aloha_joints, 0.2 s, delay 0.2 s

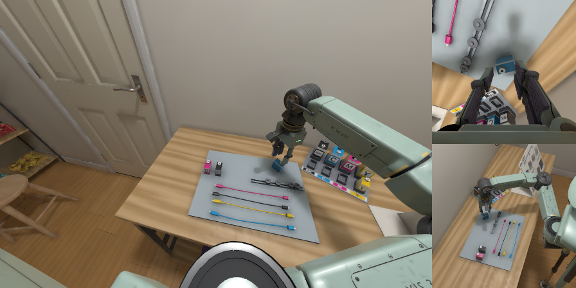R joints 66 103 -78 110 -79 97 -81, 685 -93 99, 6 -7 -100, 81 59 0, 38. Torso joints 589. Base. Head 19 43. Camera 234 27 524, 69 24 -68, 33 -95 0
[1.160, 1.791, -1.361, 1.920, -1.385, 1.697, -1.418, 0.31, 0.589, 0.000, 0.000, 0.000, 0.332, 0.749]

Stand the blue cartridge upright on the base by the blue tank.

[1.148, 1.785, -1.383, 1.815, -1.313, 1.694, -1.179, 0.31, 0.589, 0.000, 0.000, 0.000, 0.332, 0.749]
